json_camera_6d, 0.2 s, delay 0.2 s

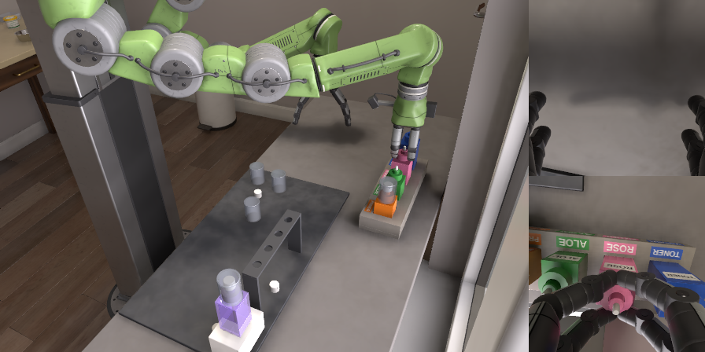R 322 -53 1030, 7 80 59, 35 -57 74, 0, tips 19 -6 144, 18 6 145, -18 7 145, -18 -7 145. L 164 -164 1273, 3 89 45, 98 5 -17, 126, tips 18 74 147, 18 -74 147, -18 -74 147, -18 74 147. Base. Camera 1453, -6 -80 -59
{"right": {"position": [0.322, -0.053, 1.030], "rotation": [-0.933, -0.158, 0.322, 0.353, -0.573, 0.740], "gripper": 0.000, "thumb": [0.019, -0.006, 0.144], "index": [0.018, 0.006, 0.145], "middle": [-0.018, 0.007, 0.145], "ring": [-0.018, -0.007, 0.145]}, "left": {"position": [0.164, -0.164, 1.273], "rotation": [0.177, -0.449, 0.876, 0.984, 0.049, -0.173], "gripper": 0.126, "thumb": [0.018, 0.074, 0.147], "index": [0.018, -0.074, 0.147], "middle": [-0.018, -0.074, 0.147], "ring": [-0.018, 0.074, 0.147]}, "base": [0.000, 0.000, 0.000]}

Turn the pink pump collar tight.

{"right": {"position": [0.322, -0.053, 1.030], "rotation": [-0.974, -0.076, 0.214, 0.217, -0.589, 0.778], "gripper": 0.028, "thumb": [0.018, -0.021, 0.147], "index": [0.018, 0.023, 0.147], "middle": [-0.018, 0.023, 0.146], "ring": [-0.018, -0.021, 0.147]}, "left": {"position": [0.164, -0.164, 1.273], "rotation": [0.177, -0.449, 0.876, 0.984, 0.049, -0.174], "gripper": 0.126, "thumb": [0.018, 0.074, 0.147], "index": [0.018, -0.074, 0.147], "middle": [-0.018, -0.074, 0.147], "ring": [-0.018, 0.074, 0.147]}, "base": [0.000, 0.000, 0.000]}
